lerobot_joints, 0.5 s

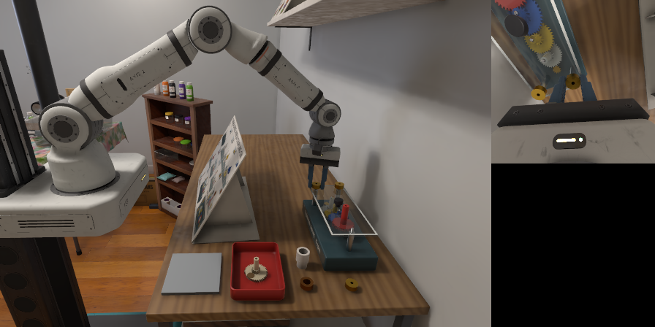R joints -7 53 76 0 51 114, 708 81 919, 0 1 -100, -95 30 0, 26. Torso joints 568. Base. Camera 459 -706 1324, 4 92 -39, 100 -4 1
{"j1.pos": -7.0, "j2.pos": 53.2, "j3.pos": 76.1, "j4.pos": 0.4, "j5.pos": 50.8, "j6.pos": 114.4, "grip.pos": 24, "t1.pos": 567.8, "forward.pos": 0.0, "left.pos": 0.0, "turn_left.pos": 0.0}

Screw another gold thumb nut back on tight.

{"j1.pos": -6.9, "j2.pos": 53.1, "j3.pos": 76.2, "j4.pos": 0.3, "j5.pos": 50.7, "j6.pos": 164.5, "grip.pos": 0, "t1.pos": 567.8, "forward.pos": 0.0, "left.pos": 0.0, "turn_left.pos": 0.0}
